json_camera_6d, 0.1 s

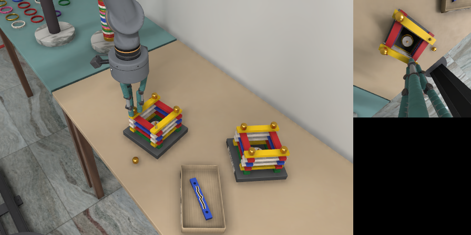R -127 -26 899, -3 68 73, 57 61 -55, 17. Camera 760, 4 -68 -73
{"arm": {"position": [-0.127, -0.026, 0.899], "rotation": [0.822, -0.399, 0.406, 0.568, 0.615, -0.547], "gripper": 0.017}}

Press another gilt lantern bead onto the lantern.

{"arm": {"position": [-0.128, -0.026, 0.900], "rotation": [0.822, -0.398, 0.407, 0.568, 0.616, -0.546], "gripper": 0.009}}
